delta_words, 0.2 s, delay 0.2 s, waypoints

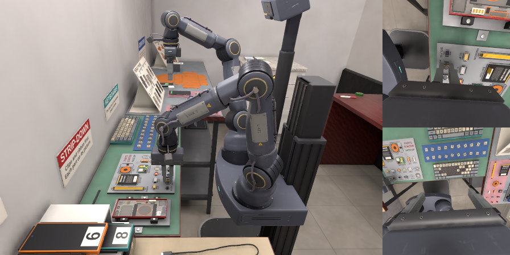R -83 280 1111, 0 100 0, -4 0 100, 110. L -67 575 744, 0 100 0, -100 0 -3, 12. Base. Camera 604, 2 44 90, 100 -3 0

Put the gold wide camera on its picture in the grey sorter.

R right 0 L down 6 near 1 tipaway 0 close 4 B500500500
